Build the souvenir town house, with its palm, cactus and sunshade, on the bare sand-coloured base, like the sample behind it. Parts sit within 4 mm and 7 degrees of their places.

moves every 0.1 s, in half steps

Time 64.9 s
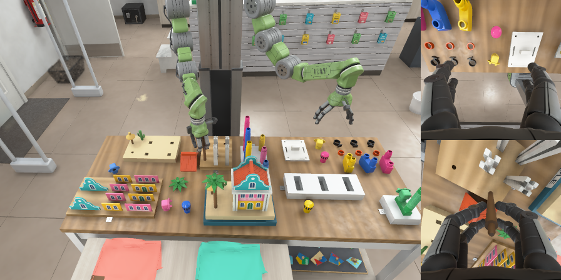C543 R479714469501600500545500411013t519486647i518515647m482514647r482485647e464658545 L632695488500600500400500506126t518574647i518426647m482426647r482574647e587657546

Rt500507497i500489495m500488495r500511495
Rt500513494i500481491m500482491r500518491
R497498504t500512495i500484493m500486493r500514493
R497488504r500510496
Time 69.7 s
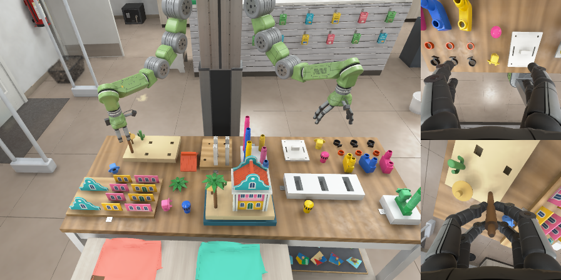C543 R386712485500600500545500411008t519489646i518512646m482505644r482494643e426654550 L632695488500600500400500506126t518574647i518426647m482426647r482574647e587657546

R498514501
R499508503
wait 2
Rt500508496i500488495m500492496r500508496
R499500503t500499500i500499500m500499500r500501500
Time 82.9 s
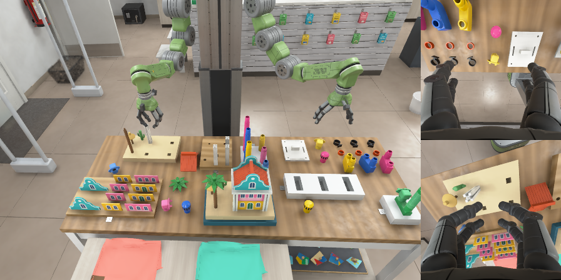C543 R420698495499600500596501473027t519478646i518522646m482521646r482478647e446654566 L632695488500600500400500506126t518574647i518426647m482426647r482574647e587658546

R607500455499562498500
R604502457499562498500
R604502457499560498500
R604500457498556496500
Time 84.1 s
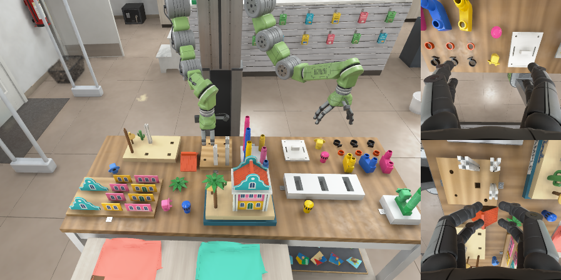C543 R489700465499600501501501400027t519478646i518522646m482521646r482478647e470652538 L632695488500600500400500506126t518574647i518426647m482426647r482574647e587658546

R510504497498510496500
hold
R496498502
hold
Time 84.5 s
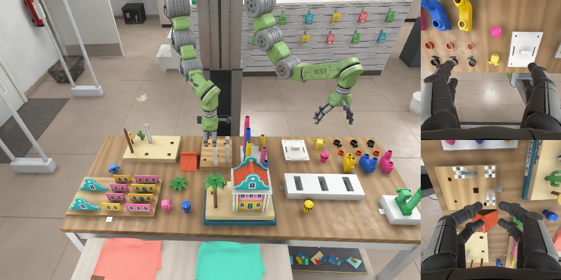C543 R492701464500600500495500400027t519478646i518522646m482521646r482478647e471652537 L632695488500600500400500506126t518574647i518426647m482426647r482574647e587658546

hold
hold
R497516504498498501500
R497534504
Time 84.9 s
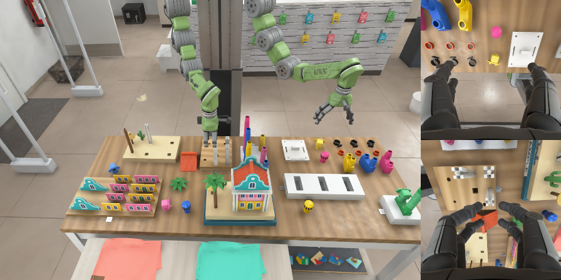C543 R492703464500600500495500400027t519478646i518522646m482521646r482478647e471652538 L632695488500600500400500506126t518574647i518426647m482426647r482574647e587658546

R497540504
R496534502
R497520504
R497506504
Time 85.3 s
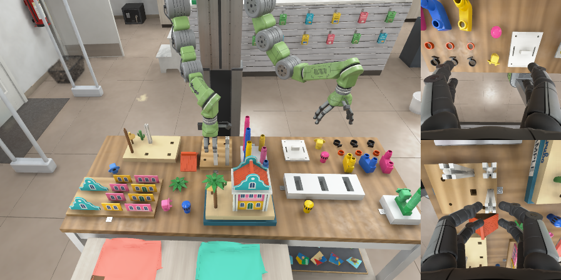C543 R492710464500600500496500400027t519478646i518522646m482521646r482478647e470654538 L632695488500600500400500506126t518574647i518426647m482426647r482574647e587658546

hold
hold
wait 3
R497496504
hold
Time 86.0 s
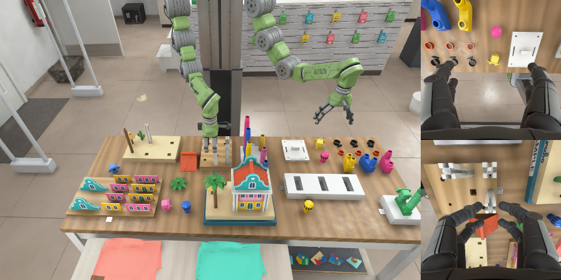C543 R492710464500600500496500400027t519478646i518522646m482521646r482478647e470655539 L632695488500600500400500506126t518574647i518426647m482426647r482574647e587658546

hold
hold
R498500501t500504500i500496500m500495500r500505500
R498502501
R497502504r500505500
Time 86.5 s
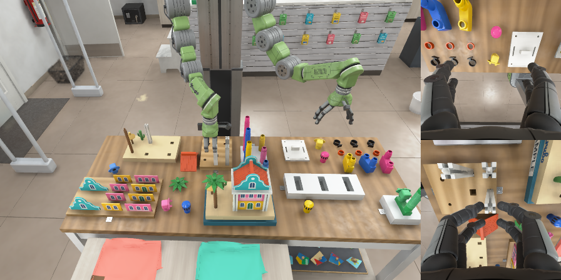C543 R492710464500600500496500400021t519482646i518519646m482518646r482482647e470654539 L632695488500600500400500506126t518574647i518426647m482426647r482574647e587658546

Rt500504500i500496500m500495500r500505500
Ri500496500
Rt500504500
Rt500503499i500494498m500494498r500507498
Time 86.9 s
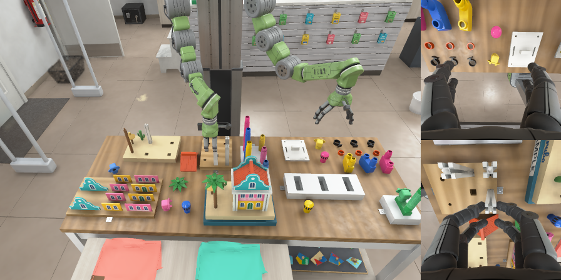C543 R491710464500600500496500400016t519485646i518516646m482514646r482486647e470655539 L632695488500600500400500506126t518574647i518426647m482426647r482574647e587658546

Rt500509496i500485494m500485494r500515494
Rt500515493i500477489m500478489r500522489
R498488501
R498474501t500516493i500477490m500484492r500516492
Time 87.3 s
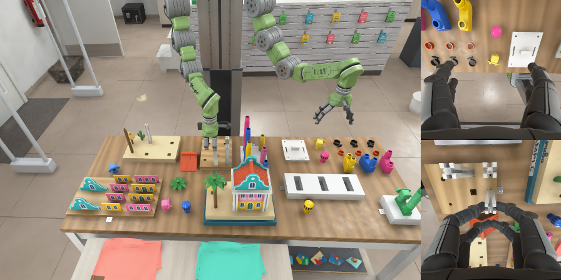C543 R492710464500600500496500400012t519486645i518514645m482505643r482495643e470654539 L632695488500600500400500506126t518574647i518426647m482426647r482574647e587658546

R497460504
R491454505i500478490
R453458505
R410468506
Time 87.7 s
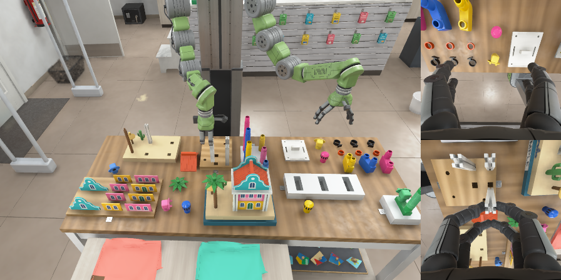C543 R485700465500600499496499400012t519486646i518514646m482505643r482495643e469653539 L632695488500600500400500506126t518574647i518426647m482426647r482574647e587658546

R387476507
R379480507
R377484508
R380486511
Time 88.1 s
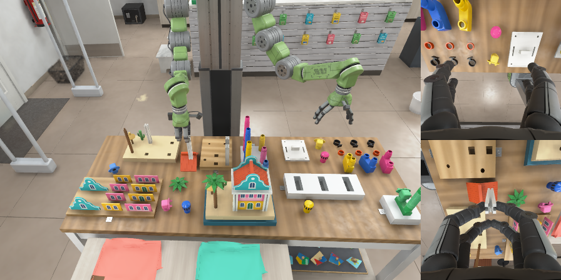C543 R459696466500600499496499400012t519486646i518514646m482505643r482495643e457654541 L632695488500600500400500506126t518574647i518426647m482426647r482574647e587658546

R384492518501502502500
R386496526
R385504536e456498524 Le501502497
R388512541
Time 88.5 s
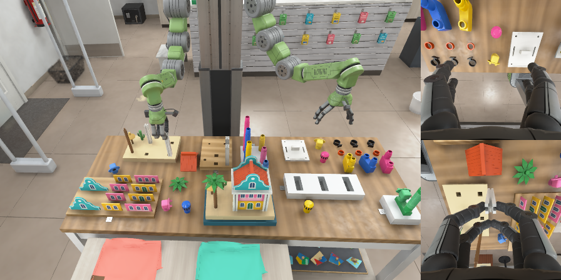C543 R434696472500600499495499400012t519486646i518514646m482505643r482495643e447655545 L632695488500600500400500506126t518574647i518426647m482426647r482574647e587658546

R389518543
R389518543
R393520543
R404518537
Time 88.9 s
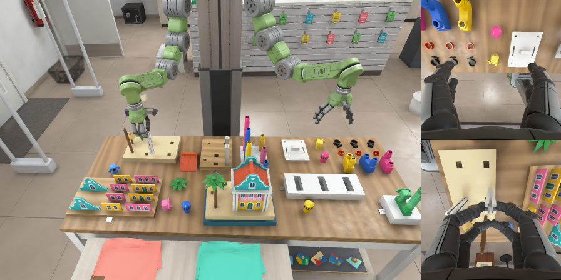C543 R410701481500600499495499400012t519486646i518514646m482505643r482495643e438657550 L632695488500600500400500506126t518574647i518426647m482426647r482574647e587658546

R434516525
R468512513499500503500
R489506506
hold
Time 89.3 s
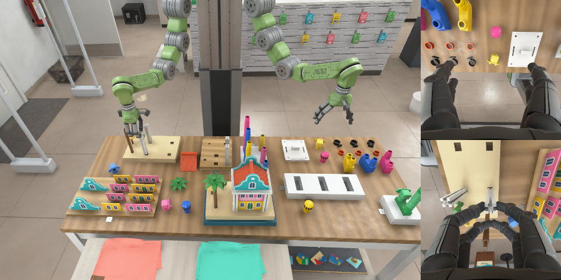C543 R403703483499600499495499400012t519486646i518514646m482505643r482495643e435658552 L632695488500600500400500506126t518574647i518426647m482426647r482574647e587658545

hold
R499498503
hold
R499500503
R501504502502500499500
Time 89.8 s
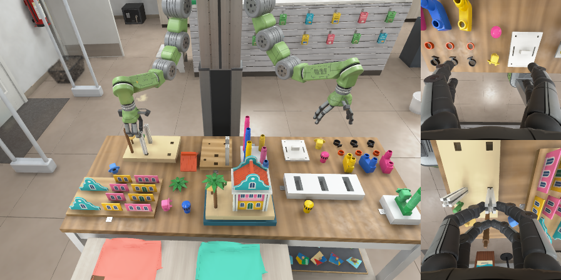C543 R403703483499600499495499400012t519486646i518514646m482505643r482495643e435658552 L632695488500600500400500506126t518574647i518426647m482426647r482574647e587658545

R501508502
R499512503
R499516503
R499520503
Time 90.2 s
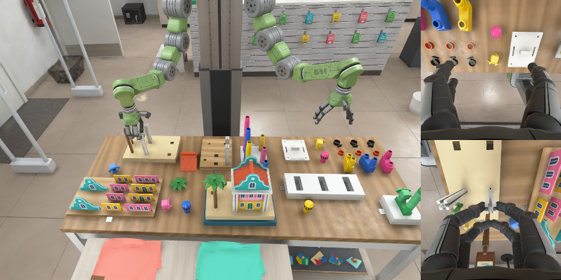C543 R404707483499600500495500400012t519486646i518514646m482505643r482495643e435659552 L632695488500600500400500506126t518574647i518426647m482426647r482574647e587658545

R499520503
R500520504
R499512503
R499504503
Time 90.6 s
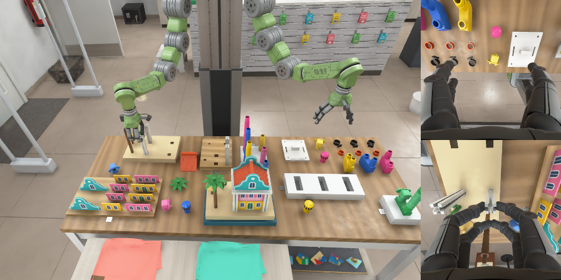C543 R404710483499600500495500400012t519486646i518514646m482505643r482495643e435660553 L632695488500600500400500506126t518574647i518426647m482426647r482574647e587658545

hold
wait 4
R501502502
hold
hold
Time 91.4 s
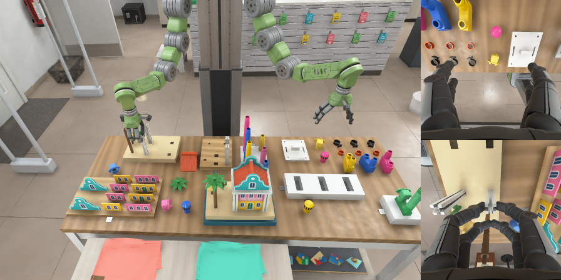C543 R404710483499600500495500400012t519486645i518514646m482505643r482495643e435660553 L632695488500600500400500506126t518574647i518426647m482426647r482574647e587658545

hold
R498500501t500508497i500488495m500492496r500508496
Rt500499500i500499500m500499500r500501500
R499498503i500501500m500501500r500499500
Rt500499500i500502500m500501500r500499500
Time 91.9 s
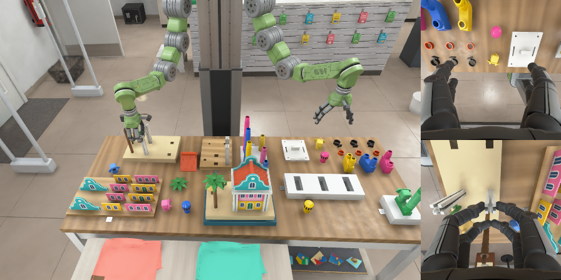C543 R404710483500600500495500400015t519484646i518515646m482507644r482493644e435660552 L632695488500600500400500506126t518574647i518426647m482426647r482574647e587658545

R499498503t500499500i500502500m500502500r500498500
Rt500498500i500502500m500502500r500498500
Rt500493500i500506500m500510501r500490501
Rt500494500i500505500m500512502r500489502
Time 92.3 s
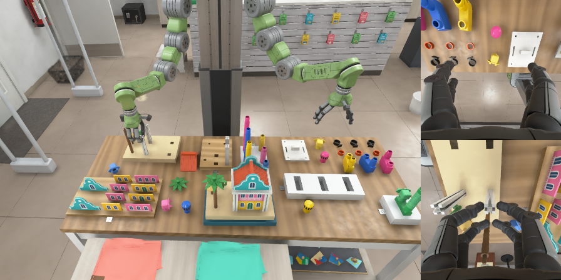C543 R404710483499600500495500400023t519480646i518519646m482512644r482488644e435660553 L632695488500600500400500506126t518574647i518426647m482426647r482574647e587658545

Rt500497500m500511502r500489502
Rt500500501
Rm500504501r500496501
hold
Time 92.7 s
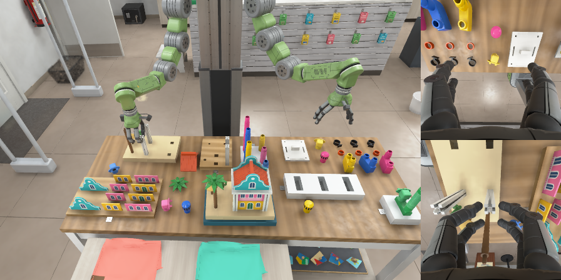C543 R404710483499600500495500400027t519478647i518522646m482521646r482479646e435660553 L632695488500600500400500506126t518574647i518426647m482426647r482574647e587658545

R499496503
R499486503
R499472503r500499500
R499454503
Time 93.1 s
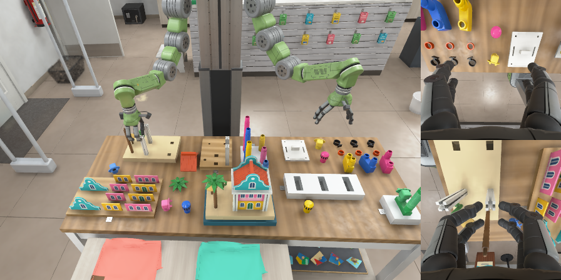C543 R404707483499600500495500400027t519479647i518522646m482522646r482479646e435659552 L632695488500600500400500506126t518574647i518426647m482426647r482574647e587658545

R504442503500498500500
R540452498500480500500
R583472493502460499500
R611486490502448499500
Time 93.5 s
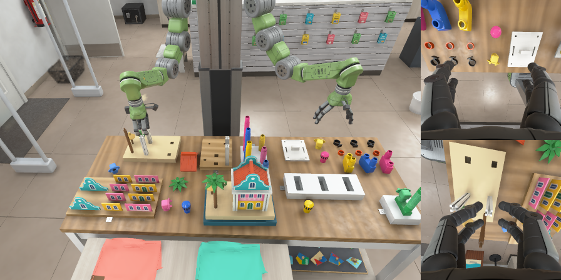C543 R416697482499600500515500401027t519479647i518522646m482522646r482478646e439656552 L632695488500600500400500506126t518574647i518426647m482426647r482574647e587658545

R620494489500444500500
R620496491500444500500
R616498491502446499500
R616498491501446497500
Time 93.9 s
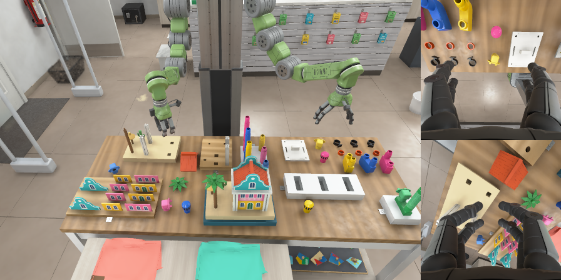C543 R443697479499600500555501416027t519479647i518522646m482522646r482478646e449656553 L632695488500600500400500506126t518574647i518426647m482426647r482574647e587658545

R616496491501450497500
R616496491499462498500
R616498491499474498500
R616500491501468497500
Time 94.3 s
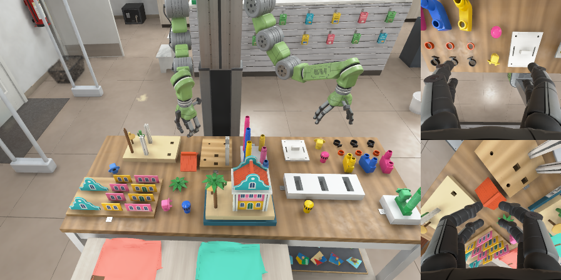C543 R466696477499600500574501433027t519479647i518522646m482522646r482478646e459655551 L632695488500600500400500506126t518574647i518426647m482426647r482574647e587658545

R613504490501456497500
R613508490499450498500e548484479
R613508490499446498500e550480479
R613508490499446498500
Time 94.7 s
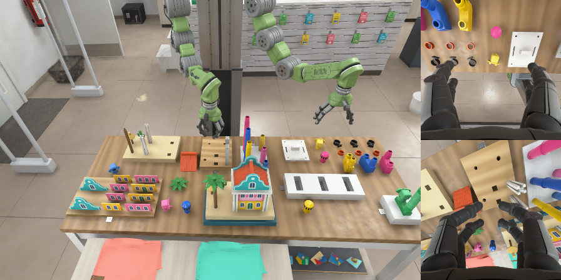C543 R492698474499600501593501464027t519479647i518522646m482522646r482478646e470652546 L632695488500600500400500506126t518574647i518426647m482426647r482574647e587658546

R607510491498450496500
R579510493498462496500
R544512497499478498500
R516520500499490498500
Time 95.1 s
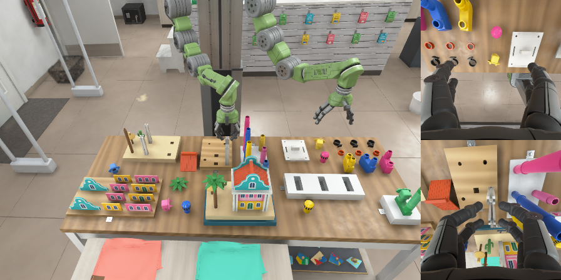C543 R511701472499600500600501493027t519479647i518522646m482522646r482478646e478648542 L632695488500600500400500506126t518574647i518426647m482426647r482574647e587658546

R501528502
R495532503
R496530502
R498522501
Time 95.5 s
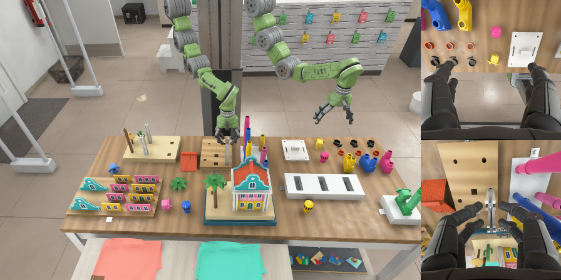C543 R510708472500600500600500493027t519479647i518522646m482522646r482478646e478651542 L632695488500600500400500506126t518574647i518426647m482426647r482574647e587658546

R499514503
R497508504
hold
R496498502
hold
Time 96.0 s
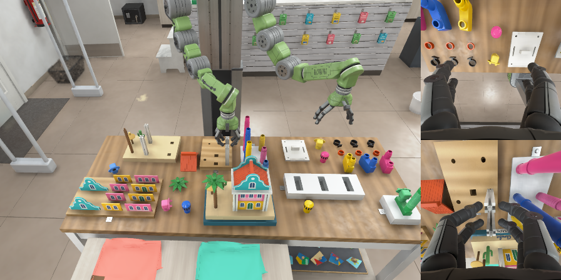C543 R510710472500600500600500493027t519479647i518522646m482522646r482478646e478652543 L632695488500600500400500506126t518574647i518426647m482426647r482574647e587658546

hold
hold
hold
R497496504
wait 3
